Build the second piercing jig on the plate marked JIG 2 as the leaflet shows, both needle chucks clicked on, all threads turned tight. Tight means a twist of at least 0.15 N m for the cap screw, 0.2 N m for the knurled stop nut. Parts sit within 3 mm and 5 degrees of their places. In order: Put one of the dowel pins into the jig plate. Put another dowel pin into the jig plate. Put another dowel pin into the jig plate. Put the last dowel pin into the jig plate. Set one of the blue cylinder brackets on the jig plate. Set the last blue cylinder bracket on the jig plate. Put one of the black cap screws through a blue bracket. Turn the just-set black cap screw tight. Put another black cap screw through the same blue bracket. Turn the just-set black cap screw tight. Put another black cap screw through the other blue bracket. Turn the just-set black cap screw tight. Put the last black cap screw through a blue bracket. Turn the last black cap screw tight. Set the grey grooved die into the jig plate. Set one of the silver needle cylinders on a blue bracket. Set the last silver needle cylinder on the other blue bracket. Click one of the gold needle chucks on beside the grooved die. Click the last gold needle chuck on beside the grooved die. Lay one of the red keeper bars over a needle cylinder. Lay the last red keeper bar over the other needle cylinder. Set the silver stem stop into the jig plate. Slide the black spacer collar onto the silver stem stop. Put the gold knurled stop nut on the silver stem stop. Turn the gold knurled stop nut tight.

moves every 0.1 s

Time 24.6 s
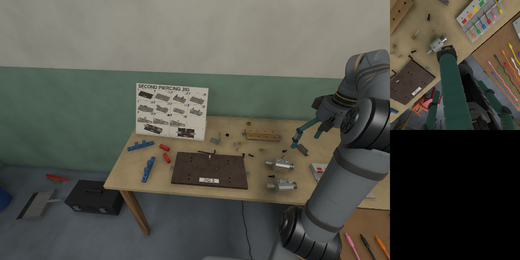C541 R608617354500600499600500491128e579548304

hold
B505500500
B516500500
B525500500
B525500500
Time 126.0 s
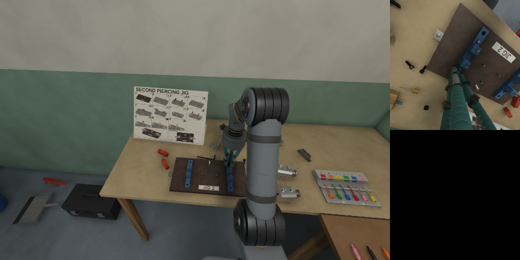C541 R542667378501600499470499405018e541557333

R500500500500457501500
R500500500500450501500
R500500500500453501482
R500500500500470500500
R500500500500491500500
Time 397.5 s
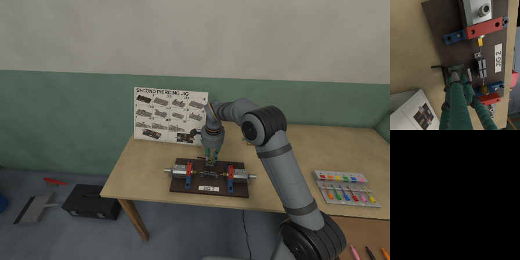C541 R519669383500600501529501404026e544572334

R501499500500552500500
R501499500500552501500
R501499500500552501500
R501499500500553501500e501504501
R501499500500553500500
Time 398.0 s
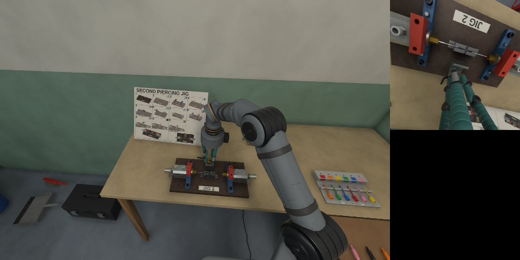C541 R519669383501600501435501424026e544572334

R501499500500549501500
R501499500500531501500
R501499500500513500510
R501499500500504500504
R500499501500498500500
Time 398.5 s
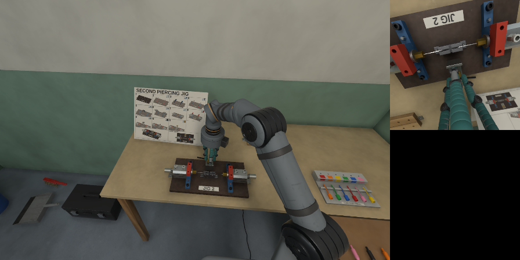C541 R520669384501600501411501455031e544573334

R499500500500479500500
R499500499500459500500
R500500499500450500500
R500500500500448500500
R500500501500448500500
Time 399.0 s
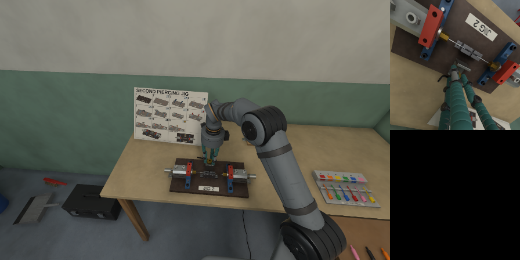C541 R519669383500600501461501408030e544572334

R500500501500448499500
R500500500500447499500e500503500
R500500499500448500500
R500500500500448500500
R500500500500448500500
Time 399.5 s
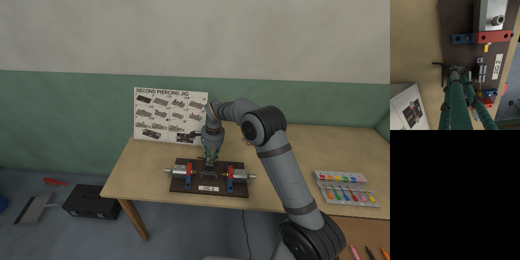C541 R519669384500600501556500417030e544572335

R499500500500448500500
R500500500500448500500
R501500500500448500500
R500500500500448500500
R499500500500448500500
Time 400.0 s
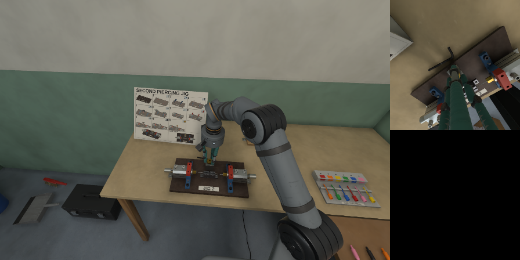C541 R519669383500600500599500512030e544571335

R500500500501448500500
R500500500501448499500
R500500500500448499500
R500500500500448499500e500502500
R500500500500448500500
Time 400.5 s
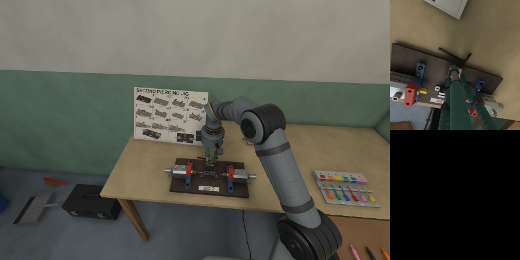C541 R519669383500600500545500590030e544571335

R501500500500448500500
R500500500500448499500
R499500500500448499500
R500500500500448500500
R501500500500448500500
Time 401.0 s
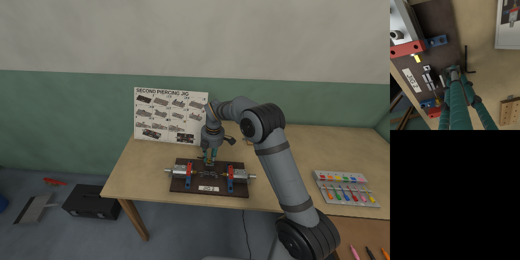C541 R519669384500600500449500586030e543570335

R500500500500448499500
R499500500501448499500
R500500500501451500500e502501498
R501500500500467500500
R501500500500484500470
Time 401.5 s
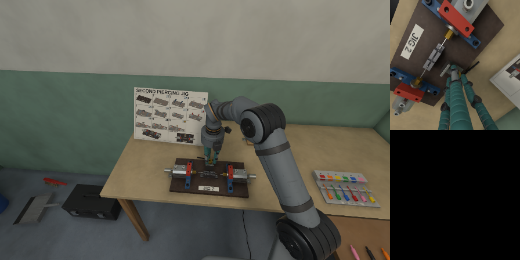C541 R519669384501600501403500524030e543570335

R499500500500493500500
R500500500500496500500
hold
hold
hold
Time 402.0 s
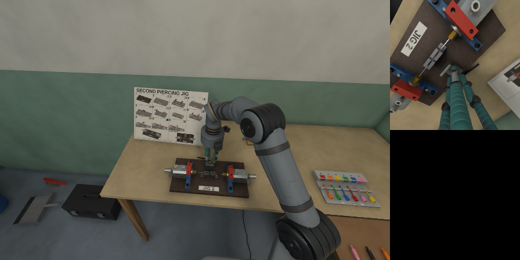C541 R519669383500600500402500519026e543570335

hold
R501500500500523500500
R501500500500545500500
R501500500500552500500
R501500500500553500500
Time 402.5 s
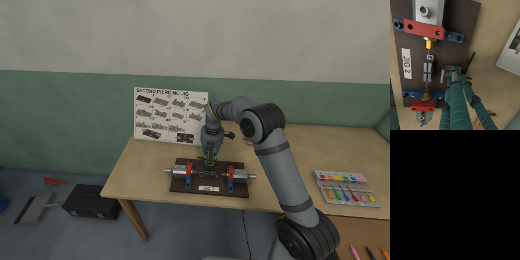C541 R519669383501600501432500573026e543570335

R501500500500553500500
R501500500500552501500e502504501
R501500500500552501500
R501499500500553501500
R501499500500553501500
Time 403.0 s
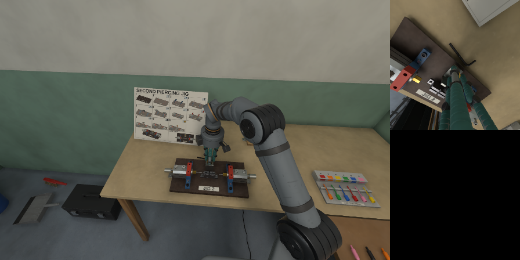C541 R519669383501600500525499597026e543571335

R501499500500552501500
R501499500500552501500
R501499500500553501500
R501499500500553501500e503503499
R501499500500552501500
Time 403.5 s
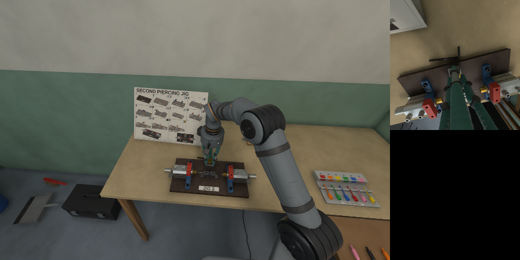C541 R519669383501600500591499540026e544571335

R501499500500552501500
R501499500500553501500
R501499500500553500500
R501499500500552500500
R501499500500552500500
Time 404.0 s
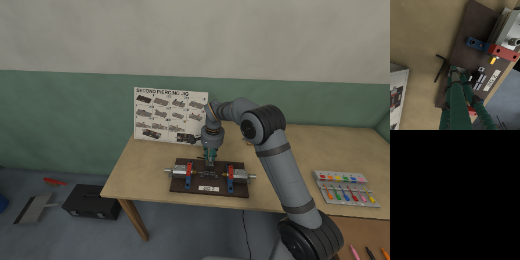C541 R519669383500600500584500445026e544571335

R501499500500552501500e503502498
R501499500500553501500
R501499500500553500500
R501499500500552500500
R501499500500552500500
